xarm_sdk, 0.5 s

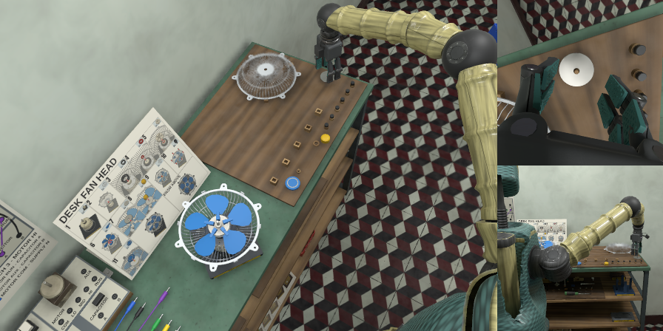R 880 -606 62, -2 0 -100, -93 36 2, 67. Base. Camera 247 274 1201, 43 -30 -85, -71 -70 -11
arm.set_servo_cartesian([879.7, -605.7, 62.5, 179.1, -0.5, -110.9])
arm.set_gripper_position(511)
base.move(0.0, 0.0, 0.0)

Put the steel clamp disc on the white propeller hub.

arm.set_servo_cartesian([882.6, -614.1, 60.3, 179.5, -0.4, -110.8])
